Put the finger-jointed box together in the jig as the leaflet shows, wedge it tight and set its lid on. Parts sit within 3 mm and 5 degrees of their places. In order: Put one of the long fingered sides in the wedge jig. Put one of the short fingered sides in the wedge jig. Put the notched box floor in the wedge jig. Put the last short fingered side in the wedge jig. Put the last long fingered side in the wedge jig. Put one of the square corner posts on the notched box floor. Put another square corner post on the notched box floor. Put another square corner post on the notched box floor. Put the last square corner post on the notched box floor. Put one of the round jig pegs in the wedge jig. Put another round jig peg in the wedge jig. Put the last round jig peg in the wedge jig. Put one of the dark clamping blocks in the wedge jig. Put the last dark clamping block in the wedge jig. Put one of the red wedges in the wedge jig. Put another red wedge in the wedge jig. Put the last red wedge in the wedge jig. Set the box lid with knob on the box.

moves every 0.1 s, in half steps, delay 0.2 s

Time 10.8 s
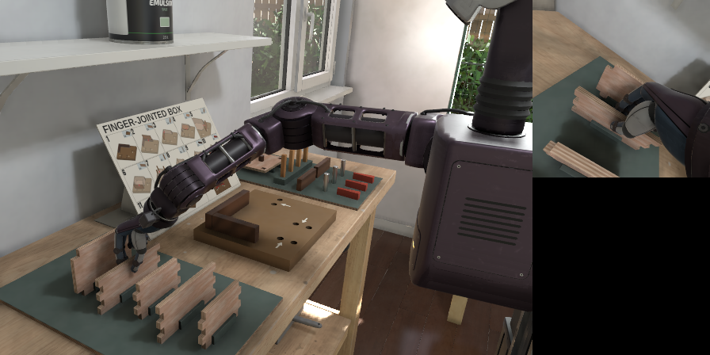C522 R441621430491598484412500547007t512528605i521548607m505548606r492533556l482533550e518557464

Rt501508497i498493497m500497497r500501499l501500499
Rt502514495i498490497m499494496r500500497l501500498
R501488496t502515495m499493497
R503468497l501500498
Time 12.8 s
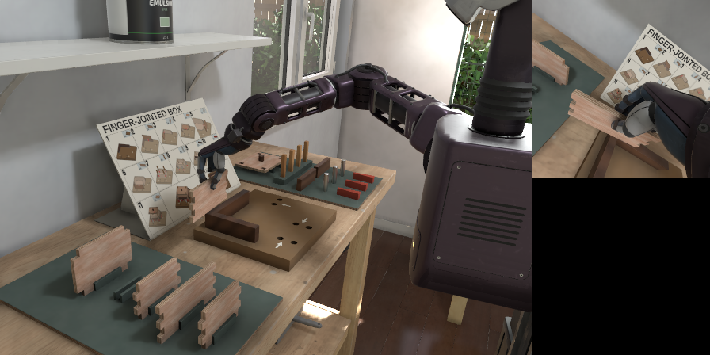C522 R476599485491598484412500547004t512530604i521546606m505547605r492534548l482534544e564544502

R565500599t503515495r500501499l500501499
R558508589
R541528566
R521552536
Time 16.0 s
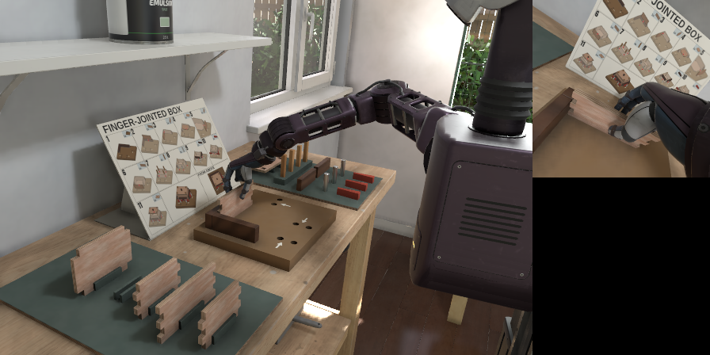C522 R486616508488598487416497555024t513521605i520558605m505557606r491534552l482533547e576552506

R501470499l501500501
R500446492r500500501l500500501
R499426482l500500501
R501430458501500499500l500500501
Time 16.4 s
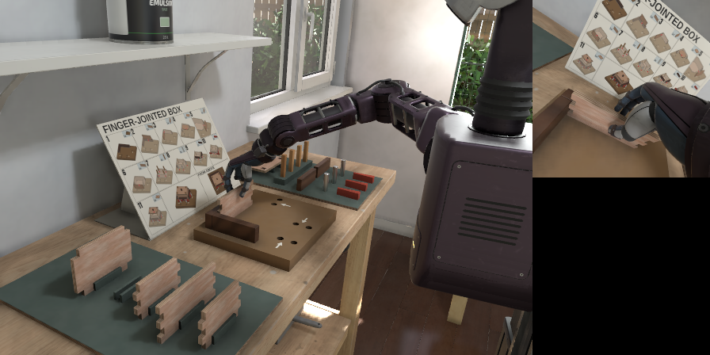C522 R486612509488598487416497555023t513522605i520557605m505557606r491534555l482533548e577551506

R501458424l500500501
R502488395503498497500l500500501e479486495
R500504380503496497500e466490494
R500510371503496497500l501500501e451490489
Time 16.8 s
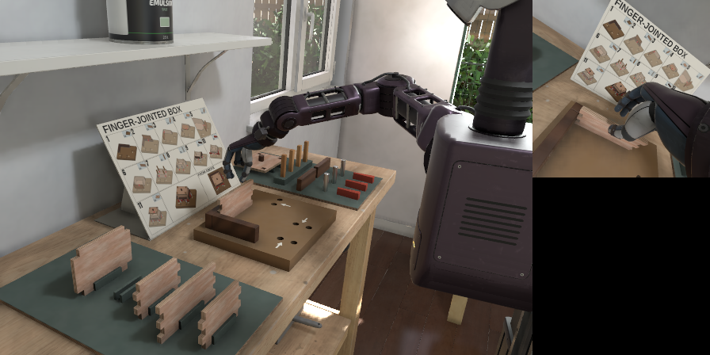C522 R486602499488599488416497555023t513522605i520557605m505557606r491534556l482533549e576547506

R500514371503496497500e438494485
R502514373e431490481
R502512373501496496500
R502512373501496496500
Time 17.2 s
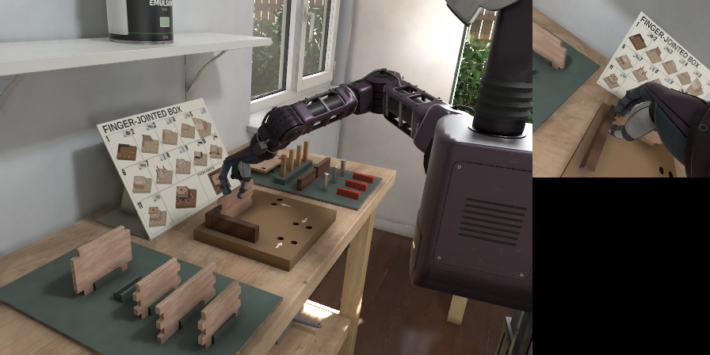C522 R487604475490599490415497553023t513522605i520557605m505557606r491534556l482533550e564545503

R500512371501496496500e402484450
R502512373e396464433
R502512373503496497500e392446415
R502512373503496497500e394438394
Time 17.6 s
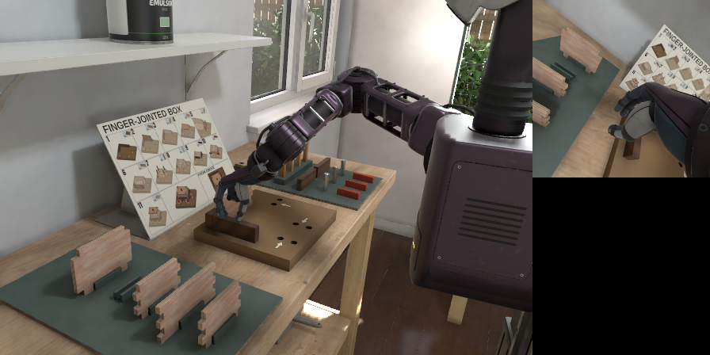C522 R487606450493599491414498551023t513522605i520557605m505557606r491534556l482533550e546542494

R502512373503496497500e401438376
R500510374501498496500e414440363
R502510376501498496500e428456360
R502510390503498497500e445484383
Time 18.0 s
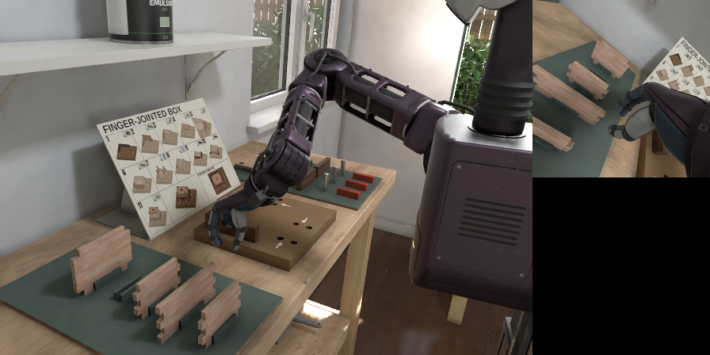C522 R487608429494600492413499549023t513522605i520557605m505557606r491534556l482533550e530533477

R503508414501496499500e464502420
R504504446e479506453
R502502476
hold
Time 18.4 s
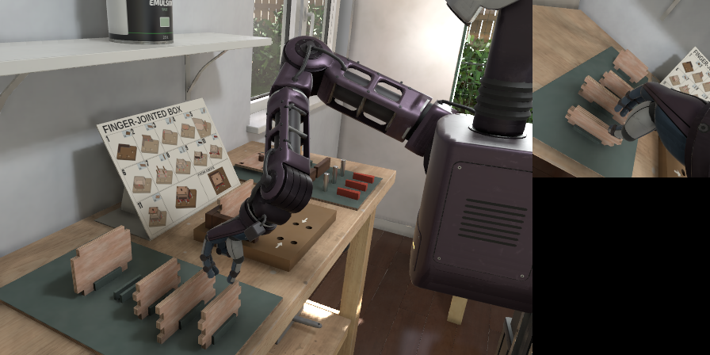C522 R487611407496600494412500547023t513522605i520557605m505557606r491534556l482533550e518528453

hold
hold
hold
hold
hold
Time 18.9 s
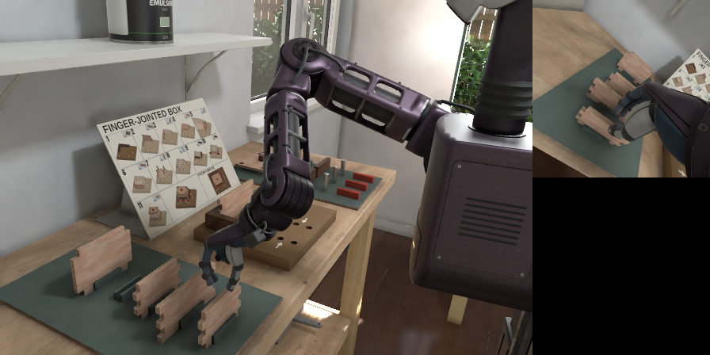C522 R487611405496600493412500547023t513522605i520557605m505557606r491534556l482533550e517529452

R500500500
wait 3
R501508499t500497500i500503500m500503500
R503520500
R503536500
R501546499
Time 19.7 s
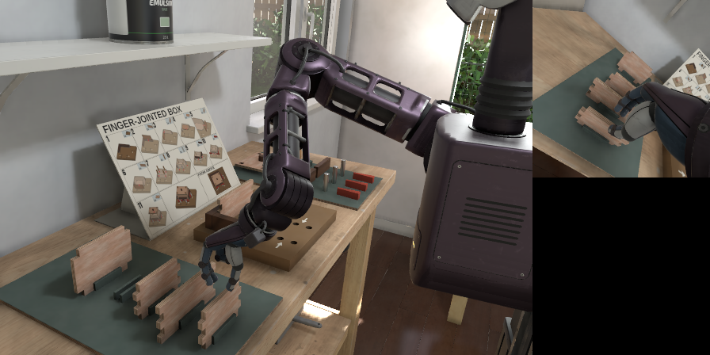C522 R487611405496600493412500547024t513521605i520557605m505558606r491534556l482533550e517529452

R501542499
R501532499
R501518499
hold
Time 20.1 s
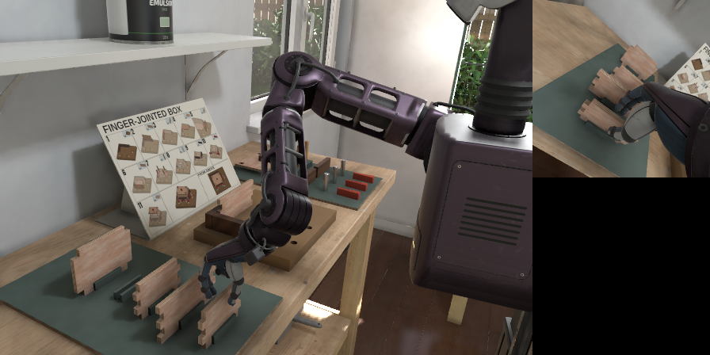C522 R487620406496600493412500547029t513519605i520560605m505560606r491534556l482533550e515536451

hold
hold
Rt500507500i500495500m500494500
hold
Rt500507500i500495500m500494500
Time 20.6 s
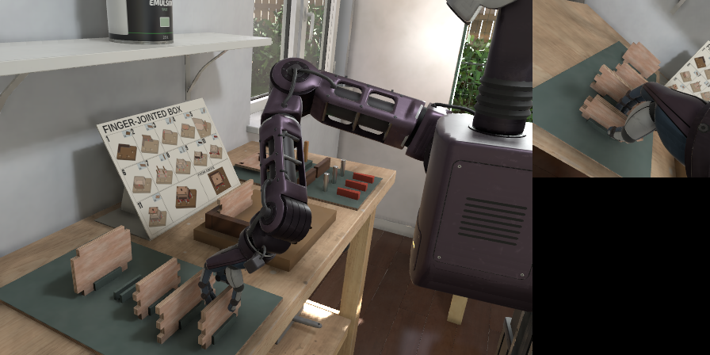C522 R487621406496600493412500547026t513520605i520559605m505559606r491534556l482533550e515537451

Rt500506500i500495500m500494500
Rt500505500i500495500m500494500
Rt500505500i500495500m500494500
Rt500506500i500495500m500494500
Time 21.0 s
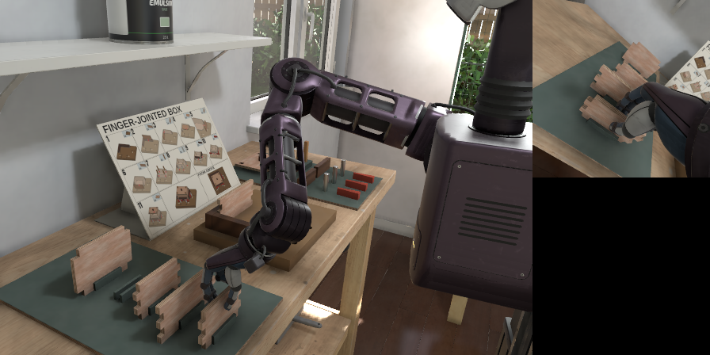C522 R487621406496600493412500547012t513527605i520553605m505552606r491534556l482533550e515537451

Rt500503500i500495500m500498499
Rt500501499i500494500m500499499
Rt500507498i500498499m500495498
Rt501514495i499496497m500493497r500500498l500500499
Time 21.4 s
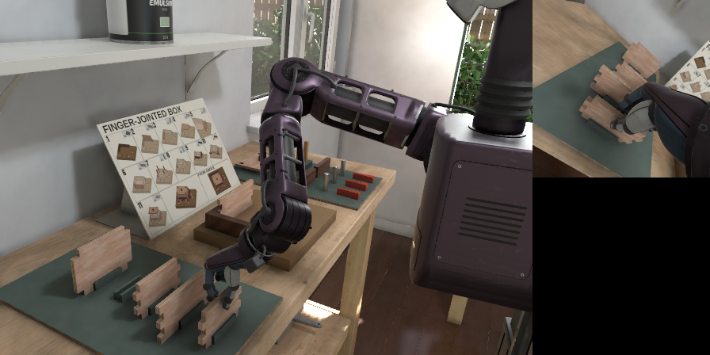C522 R487621406496600493412500547006t513529606i520548606m505548606r491534556l482533550e515537451

Rt502520493i498494497m499491496l500500498
R501490499i498493497r500500497
R501470499500498500500t502518494l501500498e508472500
R501442501500494500500t502517494r500500498l501500498e520448512
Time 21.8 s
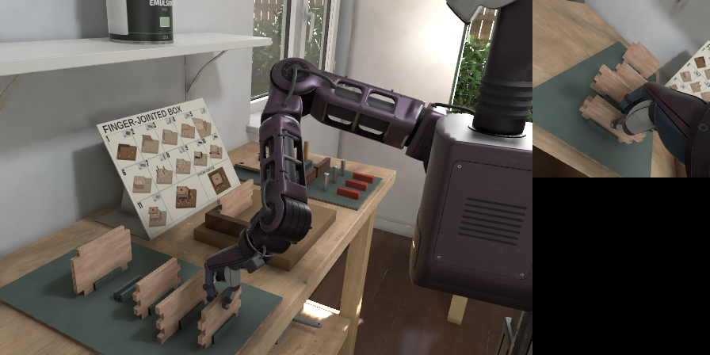C522 R487621406496600493412500547004t513531605i520548605m505548606r491533554l482533548e515537451

R501410504501488499500r500500498e534428523
R504402518500480494500e549424547
R507420538499472490500r500500498l500500498e560436570
R506448558499466487500
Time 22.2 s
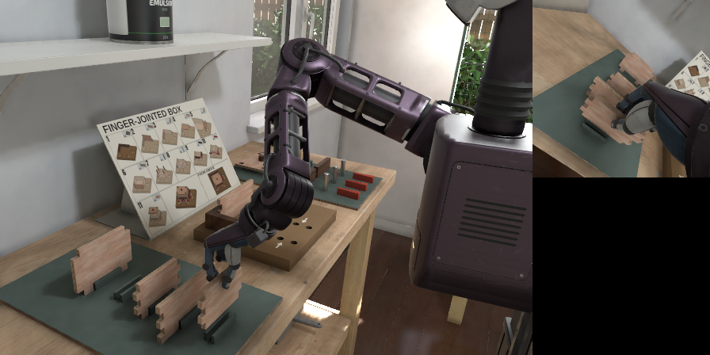C522 R487606407498600494408501540004t513531605i519548605m505547606r492533552l483533546e521525456

R506474569499462484500
R506488572499462482500r500501498l500501498
R506494572499462482500
R506494572500460483500
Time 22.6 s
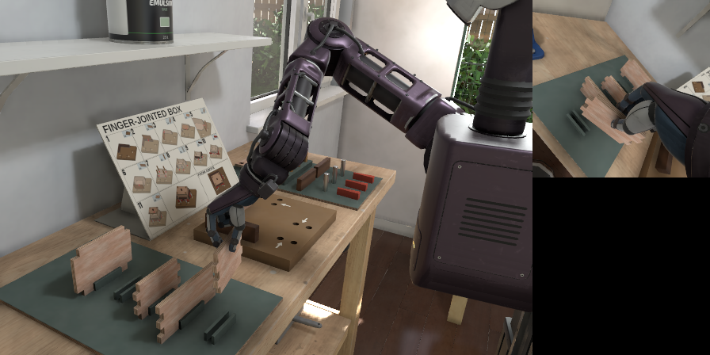C522 R489599420510599493402511517004t513531605i519548605m505547606r492533550l482533544e533520472

R506494572500460483500e556524569
R507494574499460484500i499492497r500501499l500501499
R510496577499458487500
R510496577497458491500
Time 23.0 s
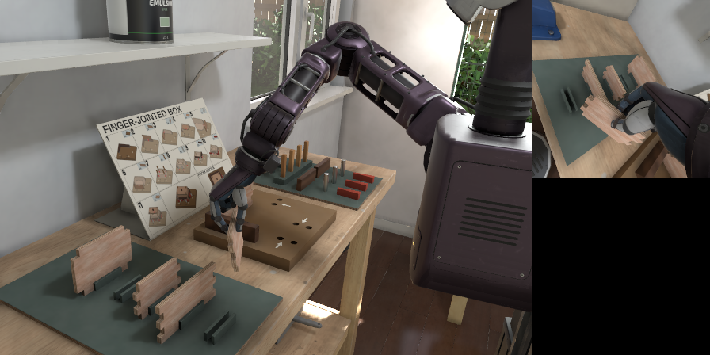C522 R490598434522597496403522491004t513531605i519548605m505547606r492534548l482534543e544524486

R512496575497458494500
R512496575497458500500t501517493r500501499
R513496577494456506500
R514498575493458510500
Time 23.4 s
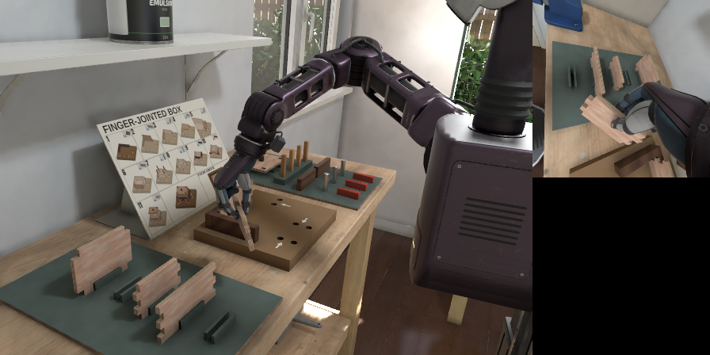C522 R492598448527596500409525468004t513531605i520548605m505547606r492535548l482535542e552528493

R514498575491460511500
R515498572493460513500e551538526
R515498572491460514500e541532519
R515498572491460514500
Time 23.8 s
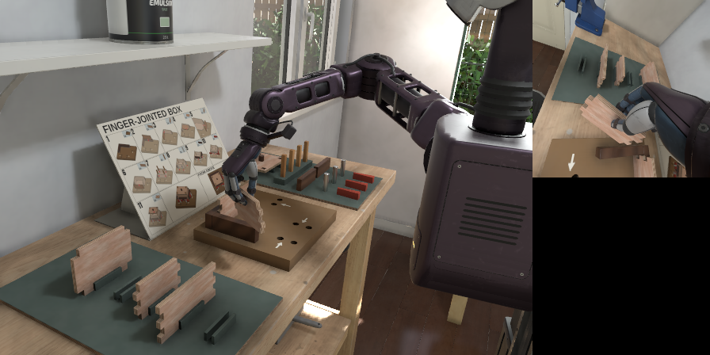C522 R495598463520598501420517443004t513531605i520548605m505548606r492536547l482535542e563537501

R515498572490460513500
R513504568490462513500
R509514558491466511500
R502534540494472508500
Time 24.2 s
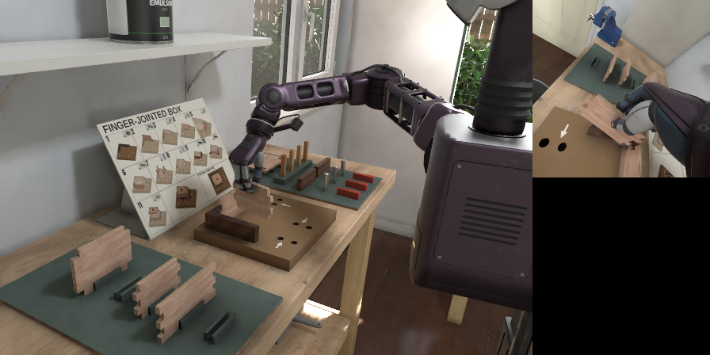C522 R497598479510599498439504421004t513531605i520548605m505548606r492536547l482535542e570545504

R495556518499480504500
R491568503501488501500
R492562497501492501500e476522495
R493542496e482510495
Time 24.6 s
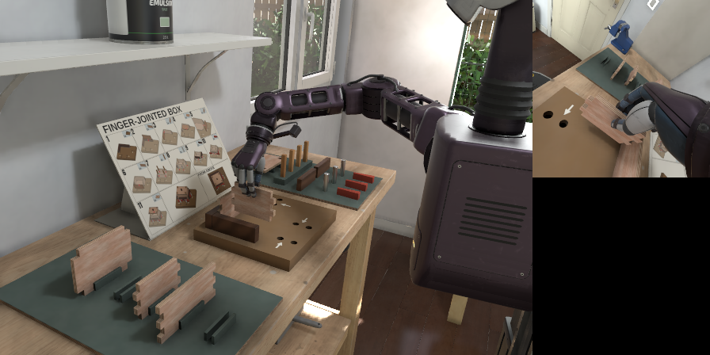C522 R497607485507600496451500413004t513531605i520548605m505548606r492536547l482535542e568551504

R497520497e493506498
R500504497
hold
hold
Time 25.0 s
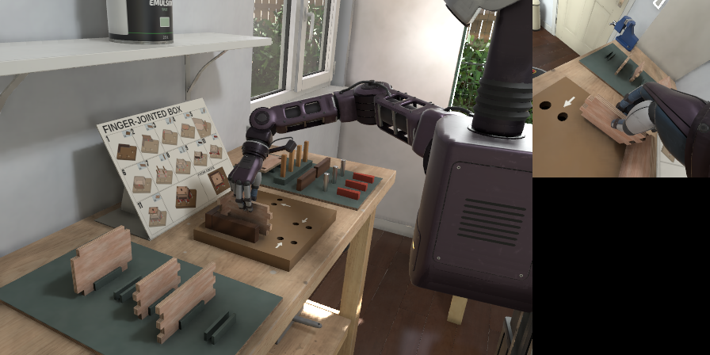C522 R496613485506600496453500412004t513531605i520548605m505548606r492536547l482535542e565553504

hold
hold
hold
R501496496
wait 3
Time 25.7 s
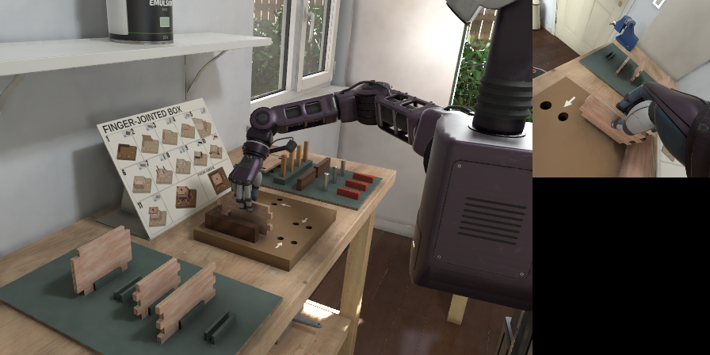C522 R496613485506600496452500412004t513531605i520548605m505548606r492536547l482535542e566553504

R496504493500496500500
R493510490499494499500
R490514487497494500500
R490512490497494500500
R487508496494496503500
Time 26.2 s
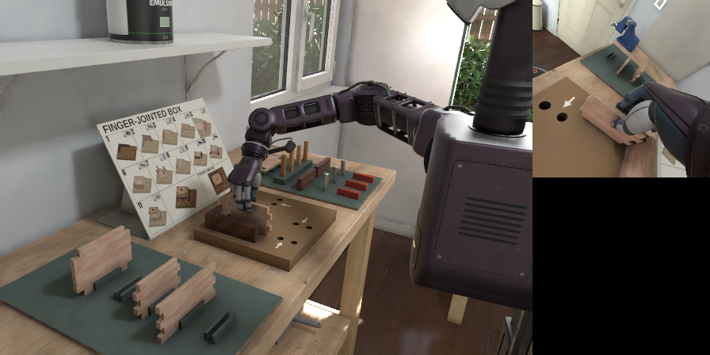C522 R495614484507600496454499411004t513531605i520548605m505548606r492536547l482535542e564553503

R487504501493500504500
R484502504493502504500
R486500505494502503500
R484500507496502504500
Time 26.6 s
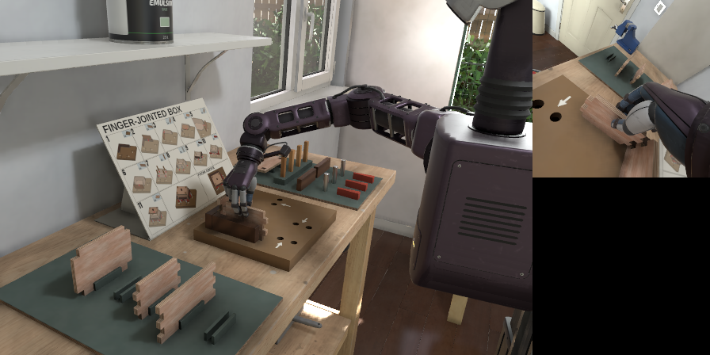C522 R493616483505600492456495410004t513531605i520548605m505548606r492536547l482535542e561556502

R484498507497502506500
hold
R496498499501502501500
R500498497
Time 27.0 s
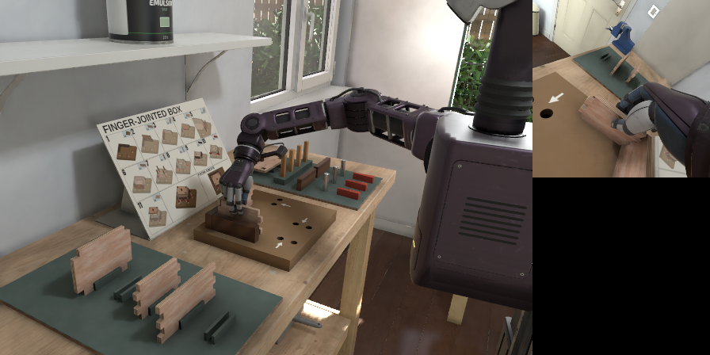C522 R490616485502599489455491411004t513531605i520548605m505548606r492536547l482535542e559557502

hold
Rt500516494i498491496
Rt500508497i499495498m500496498
Rt501500500i501500500m500499500
Rt500498500i500502500m500502500
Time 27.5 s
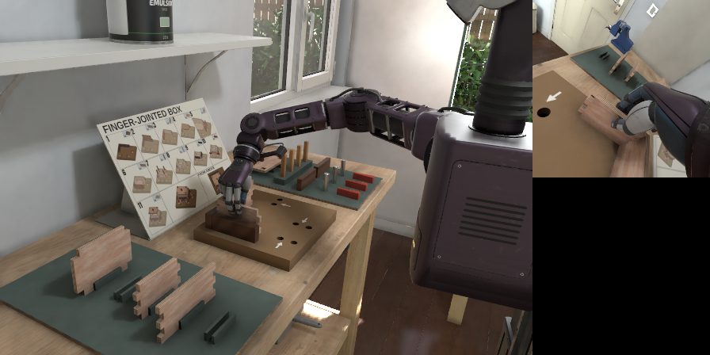C522 R489615485502599490455492411005t512530605i520548605m505548606r492536547l482535542e559557502

Rt500496500i500505500m500504500
Rt500491499i500510500m500510499r500500501l500499501
Ri500507500r500497503l500499503
Rt500495500m500505500r500498505l500498505
Rm500501500r500499503
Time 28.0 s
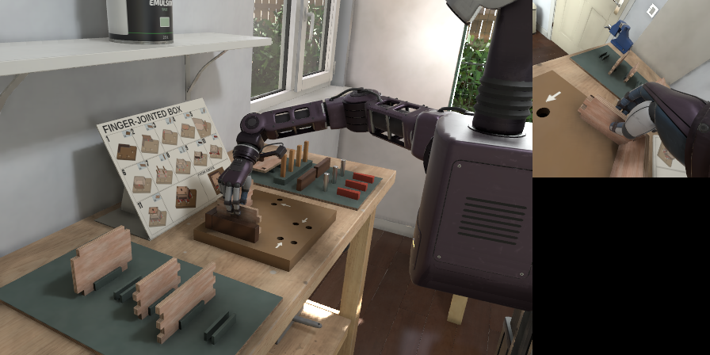C522 R489615485502599490455492411018t513524604i520555605m505555606r492536547l482535543e559557502

R500490497r500500502
R500472497r500500502l501500501
R499448496l501500501
R499422493501504499500r500500502l500500501e507458502
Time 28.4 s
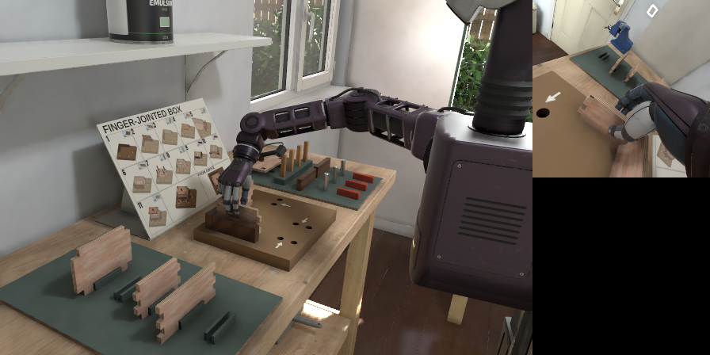C522 R489614485502599490455492411023t513521605i520557605m505557606r492534552l482533547e559557502

R489422486503510494500r500500502l500500501
R476442476506520492500l500500501
R465470467507528487500r500500502l500500501
R458484463509534486500l500500501
